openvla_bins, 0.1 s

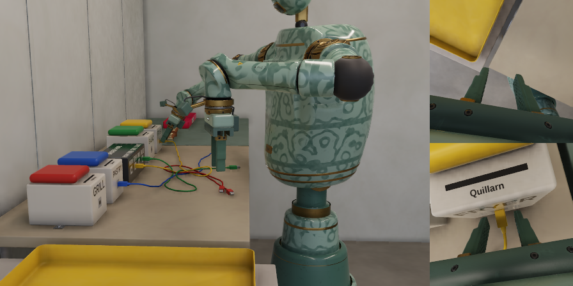R -227 -20 2232, -50 85 19, 8 -17 98, 42. L 8 48 1162, 0 98 18, -20 -18 96, 42. Base. Camera 443, 0 -98 -18

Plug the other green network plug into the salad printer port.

135 116 126 128 128 128 96 128 128 128 128 128 128 97 128 128 128
